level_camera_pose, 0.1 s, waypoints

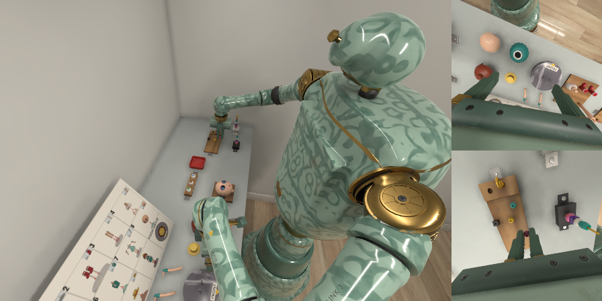R 7 759 895, 0 100 0, 99 0 -15, 12. L -10 670 252, 1 100 0, -1 0 -100, 110. Base. Camera 1675, 4 70 72, 100 -5 0
R502690474500600500599500485012 L497667313501600500499500400110 B500500500

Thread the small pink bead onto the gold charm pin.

R504684473500600500599500485000 L498667313500600500499500400110
